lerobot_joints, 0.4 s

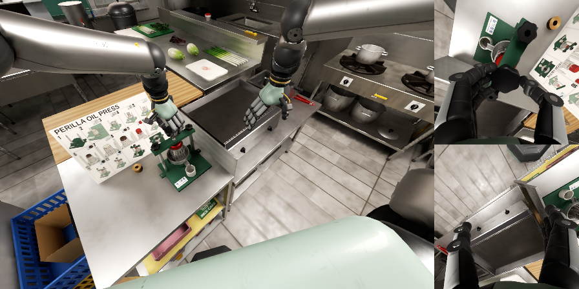R joints -41 138 42 107 -69 29 56, 514 -302 332, 0 0 -100, 0 100 0, 126, tips 0 -75 145, 23 74 147, 0 74 147, -23 74 147. L joints 119 2 -136 75 -53 39 36, 623 61 259, 0 1 -100, 62 78 0, 47, tips 0 31 145, 23 -25 146, 0 -34 147, -23 -26 146. Torso joints 855. Base. Camera 131 -20 726, 61 -15 -78, -24 -97 0
{"right_j1.pos": -41.3, "right_j2.pos": 137.9, "right_j3.pos": 41.8, "right_j4.pos": 107.4, "right_j5.pos": -68.8, "right_j6.pos": 28.9, "right_j7.pos": 55.9, "right_grip.pos": 100, "right_thumb_x.pos": 0.0, "right_thumb_y.pos": -75.3, "right_thumb_z.pos": 145.1, "right_index_x.pos": 23.0, "right_index_y.pos": 73.6, "right_index_z.pos": 146.7, "right_middle_x.pos": 0.0, "right_middle_y.pos": 73.6, "right_middle_z.pos": 146.7, "right_ring_x.pos": -23.0, "right_ring_y.pos": 73.6, "right_ring_z.pos": 146.7, "left_j1.pos": 119.1, "left_j2.pos": 1.9, "left_j3.pos": -136.3, "left_j4.pos": 75.5, "left_j5.pos": -52.7, "left_j6.pos": 38.7, "left_j7.pos": 36.0, "left_grip.pos": 38, "left_thumb_x.pos": 0.0, "left_thumb_y.pos": 31.0, "left_thumb_z.pos": 144.7, "left_index_x.pos": 23.0, "left_index_y.pos": -25.0, "left_index_z.pos": 145.5, "left_middle_x.pos": 0.0, "left_middle_y.pos": -34.2, "left_middle_z.pos": 147.1, "left_ring_x.pos": -23.0, "left_ring_y.pos": -25.7, "left_ring_z.pos": 145.8, "t1.pos": 855.2, "forward.pos": 0.0, "left.pos": 0.0, "turn_left.pos": 0.0}

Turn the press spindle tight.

{"right_j1.pos": -41.1, "right_j2.pos": 137.7, "right_j3.pos": 41.8, "right_j4.pos": 107.6, "right_j5.pos": -68.8, "right_j6.pos": 28.9, "right_j7.pos": 55.9, "right_grip.pos": 100, "right_thumb_x.pos": 0.0, "right_thumb_y.pos": -75.3, "right_thumb_z.pos": 145.1, "right_index_x.pos": 23.0, "right_index_y.pos": 73.6, "right_index_z.pos": 146.8, "right_middle_x.pos": 0.0, "right_middle_y.pos": 73.6, "right_middle_z.pos": 146.8, "right_ring_x.pos": -23.0, "right_ring_y.pos": 73.6, "right_ring_z.pos": 146.8, "left_j1.pos": 119.2, "left_j2.pos": 1.9, "left_j3.pos": -135.9, "left_j4.pos": 75.8, "left_j5.pos": -52.9, "left_j6.pos": 38.3, "left_j7.pos": -14.7, "left_grip.pos": 26, "left_thumb_x.pos": 0.0, "left_thumb_y.pos": 15.2, "left_thumb_z.pos": 140.6, "left_index_x.pos": 23.0, "left_index_y.pos": -22.7, "left_index_z.pos": 144.7, "left_middle_x.pos": 0.0, "left_middle_y.pos": -19.2, "left_middle_z.pos": 144.1, "left_ring_x.pos": -23.0, "left_ring_y.pos": -22.4, "left_ring_z.pos": 144.8, "t1.pos": 854.7, "forward.pos": -0.2, "left.pos": -0.1, "turn_left.pos": 0.0}
